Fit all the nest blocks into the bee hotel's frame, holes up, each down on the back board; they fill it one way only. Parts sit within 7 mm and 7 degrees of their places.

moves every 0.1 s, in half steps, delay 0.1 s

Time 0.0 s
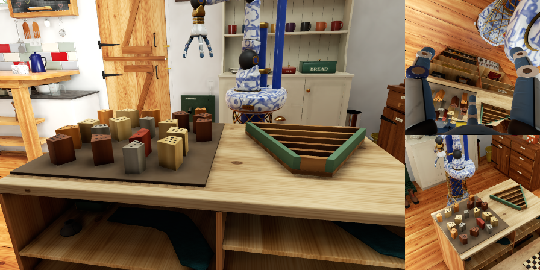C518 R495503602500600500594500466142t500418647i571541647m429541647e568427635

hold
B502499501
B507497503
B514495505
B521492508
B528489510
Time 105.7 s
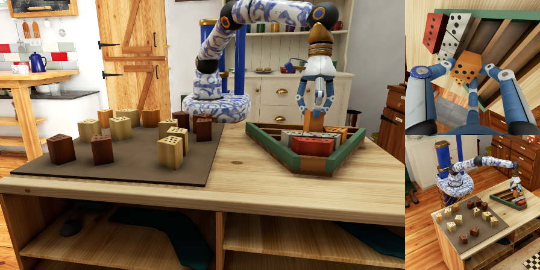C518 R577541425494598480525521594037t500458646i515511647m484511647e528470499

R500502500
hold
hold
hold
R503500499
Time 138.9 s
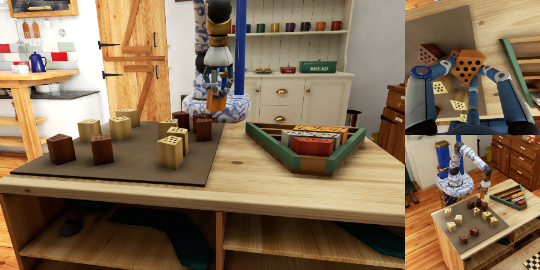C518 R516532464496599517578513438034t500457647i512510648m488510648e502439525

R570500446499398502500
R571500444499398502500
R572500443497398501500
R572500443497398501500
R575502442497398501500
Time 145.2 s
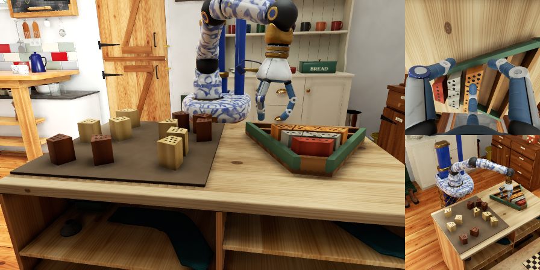C518 R540541426493600495574508566067t500457646i535521648m465521647e506461501

R388500485486594479500
R388498485489594478500i500500499
R388498485490594475500
R388500485491594473500
R387500487493594470500
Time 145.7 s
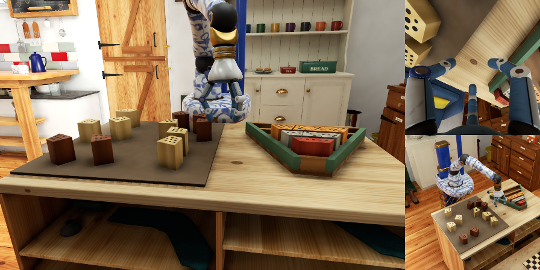C518 R510541422505598483598492483067t500457646i535521647m465521646e491453509

R389500488494592468500
R387500487497590467500
R388500485500590464500
R388500485502590461500
R387500487503588459500
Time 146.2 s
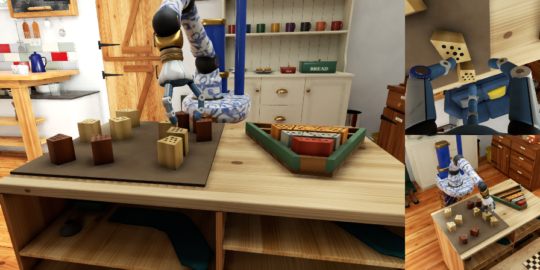C518 R480541418516594471543467416067t500457646i535521646m465521646e478455512

R389502488504586457500
R387502487505586455500
R387502487509586453500
R387500487510584449500
R389500488513580448500
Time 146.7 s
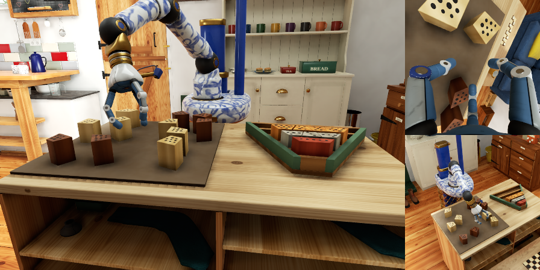C518 R449541414526588460454475415067t500457646i535521646m465521646e464466510

R394502488512574450500
R413504489510562458500
R432506492508548466500
R461514493506528480500
R481520497502512492500
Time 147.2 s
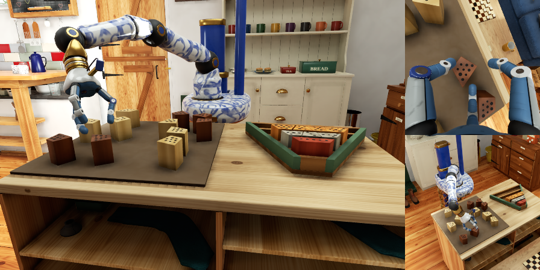C518 R426542411534581451411510455067t500457646i535521646m465521646e453487507

R496516498499504497500
R500510500
hold
R500500500
R500500500
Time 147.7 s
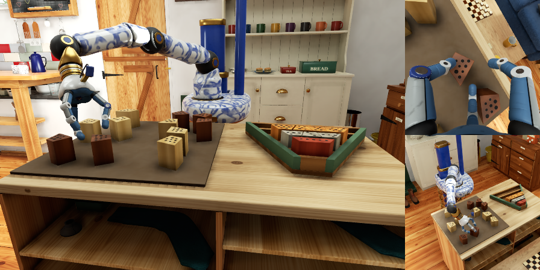C518 R425546411534580451410512457067t500457646i535521646m465521646e452488507

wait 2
Rt500480500i491495502m509495502
Ri493496503m507496503
Rt500482500i493496503m507496503
Rt500492499i492495501m509495501
Rt500496500i490494500m510494500
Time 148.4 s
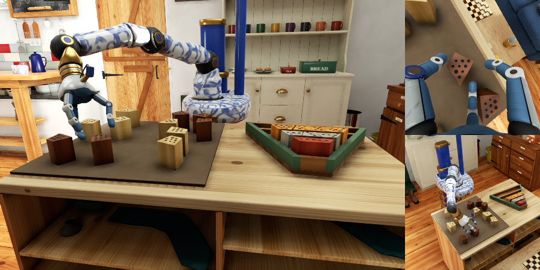C518 R425546411534580451410512457070t500437647i529517649m471517649e452488507

Ri489493499m511493499
Ri488493498m512493498
Ri489494497m511494497
hold
hold
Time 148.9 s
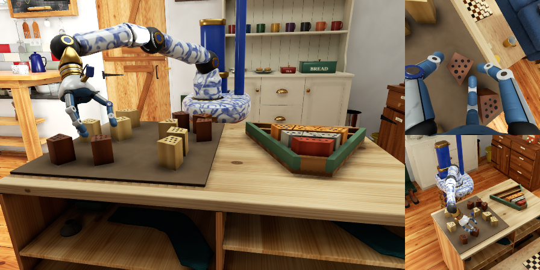C518 R425546411534580451410512457048t500434647i513508647m487508647e452488507

Ri498499500
Ri499499500
R500500500
R500504500502500501500
R499508502
R497510501502500501500
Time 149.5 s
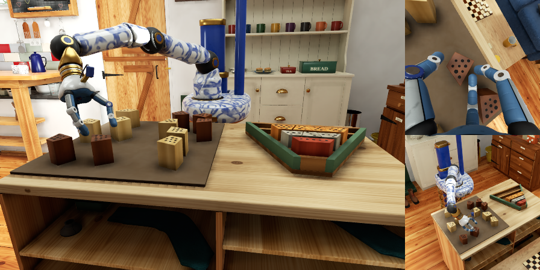C518 R425547411534581451410511457044t500434647i510506647m490506646e453489507

R497510501
R500512500
R502512501
R500512500
R500510500
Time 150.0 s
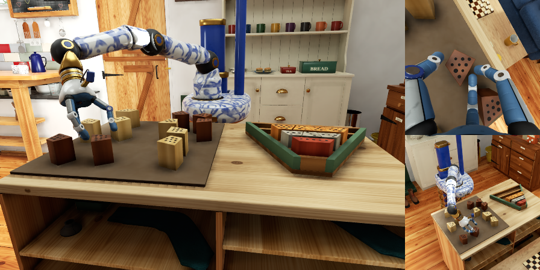C518 R425549411533581452410512457044t500434647i510506647m490506646e452490506

R500510500
R500510500
R500512500
R502510501
R502510501
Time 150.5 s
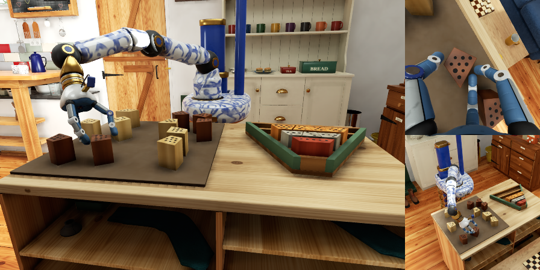C518 R425553411534581452410512457044t500434647i510506647m490506646e452491506

R502510501
R504508502
R505502503
hold
R502500501
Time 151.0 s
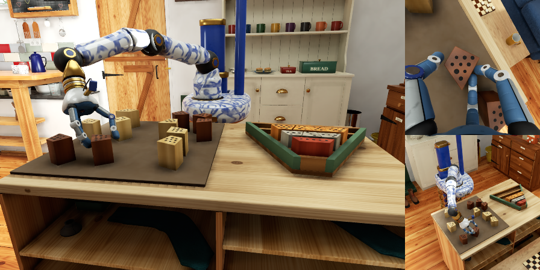C518 R426554412533581451410511457044t500434647i510506647m490506646e452489507

hold
hold
Rt500515500
hold
hold
Rt500509499m500499500
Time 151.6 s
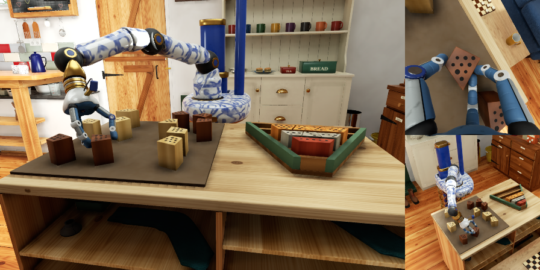C518 R426554412533581452410511457037t500445647i510507647m490507647e452489507

Rt500512499m500497500
Rt500515499i500496499m500495500
Rt500517499i500494499m500493500
Rt500518499i500492498m500491499
Rt500519499i500490498m501489498
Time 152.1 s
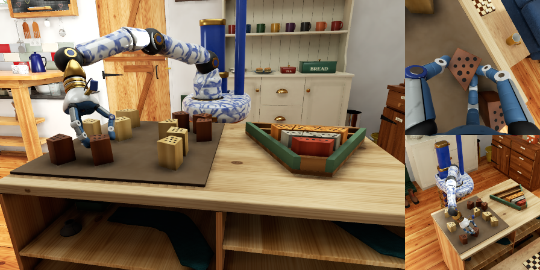C518 R426554412533581452410512457036t500449647i510508647m490508648e452489507

hold
hold
R515480506500490500500
R536456514500476500500
R568422530500456500500
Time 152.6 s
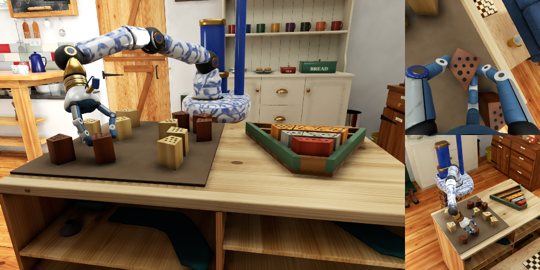C518 R429550413537581455414511450036t500449647i511508648m490508648e453486507

R594402544500436500500
R614414554501422498500
R624444561504412497500
R625472564504408497500
R620490564504406497500
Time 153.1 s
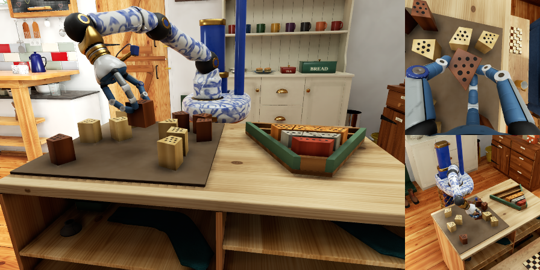C518 R463532430558581495476512404036t500449647i511508648m490508648e461475506

R614498563504406500500
R609500558504406500500
R604500556504406500500
R600500551504408500500
R593500546504408500500
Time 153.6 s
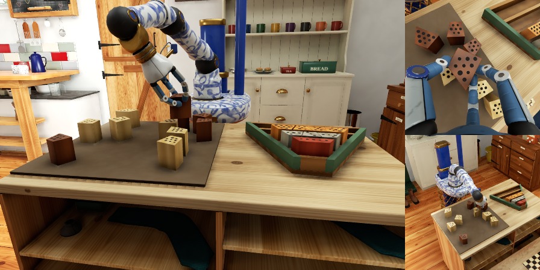C518 R487533445544581539550514415036t500449647i511508648m490508648e476472500

R590500539504408502500e570496478
R587500531504408502500
R585498528504406502500
R585500519503408504500
R584500512501408503500
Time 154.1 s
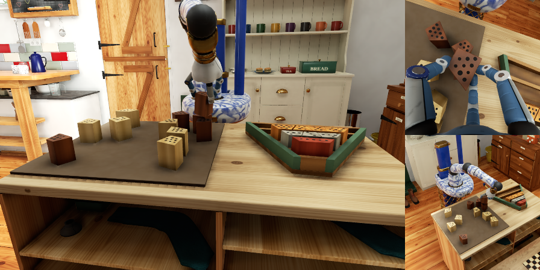C518 R509533454497580560597517482036t500449647i511508648m490508648e497470495

R583500505501408503500
R584500498501410503500
R586500490499410502500
R589500485499410502500
R593500480498410504500
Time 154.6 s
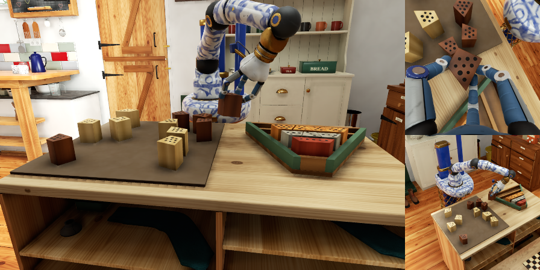C518 R531533452451579537576518562036t500449647i511508648m490508648e520469497

R596502475497410501500
R587500475497422501500
R572500478497436501500
R550502485498458499500
R527500491498478499500
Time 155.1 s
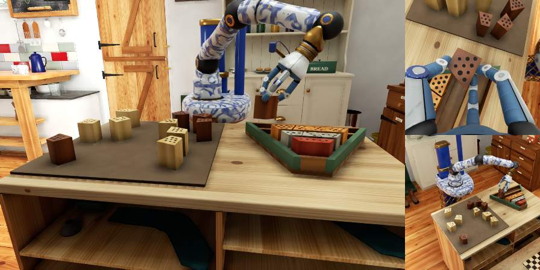C518 R551533445438578499523519595036t500449647i511508648m490508648e533469502

R509498496498490499500
hold
R500500500
hold
hold
B500504500
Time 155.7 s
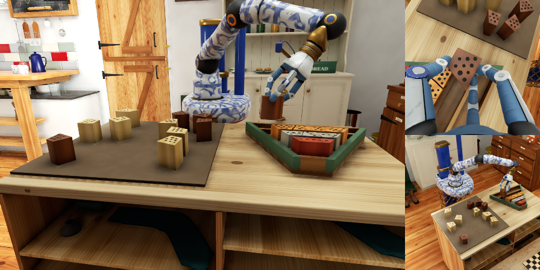C518 R553533444438579496519520596036t500449647i511508648m490508648e534468502

B500512500
B500521500
B500529500
B500535500
B500540500
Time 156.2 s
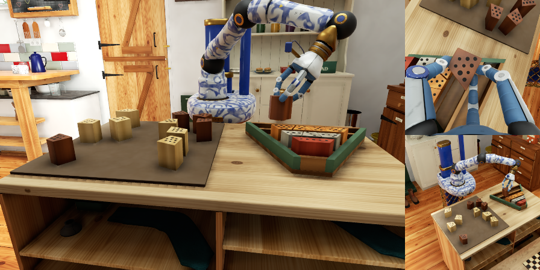C518 R565533442438579496519520596036t500449647i511508648m490508648e546468500

B500544500
B500546500
B500546500
B500545500
B501541500
